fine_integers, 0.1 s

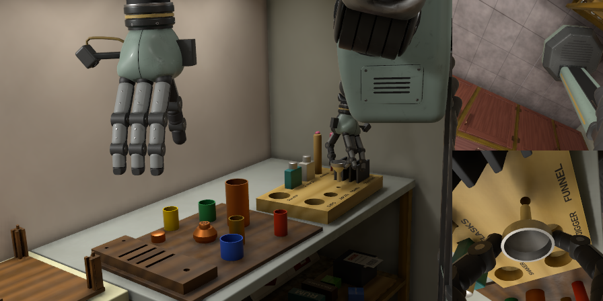R 178 -634 122, 15 19 -97, -72 69 2, 43, tips 0 -31 145, 23 78 145, 0 29 146, -23 89 140. L 334 448 433, 0 0 -100, 0 -100 0, 126, tips 0 76 145, 23 -74 147, 0 -74 147, -23 -74 147. Base. Camera 70 1122 599, 25 -94 -24, -97 -24 -5
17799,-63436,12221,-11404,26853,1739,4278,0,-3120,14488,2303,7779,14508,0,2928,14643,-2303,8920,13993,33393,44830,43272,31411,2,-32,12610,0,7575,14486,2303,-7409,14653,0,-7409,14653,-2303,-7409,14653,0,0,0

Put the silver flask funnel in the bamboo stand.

17813,-63426,12045,-11386,26829,1765,2806,0,-2003,14263,2303,7771,14515,0,1200,14222,-2303,8937,14001,33371,44832,43265,31404,1,-19,12610,0,7574,14486,2303,-7410,14652,0,-7410,14652,-2303,-7410,14652,-2,0,3
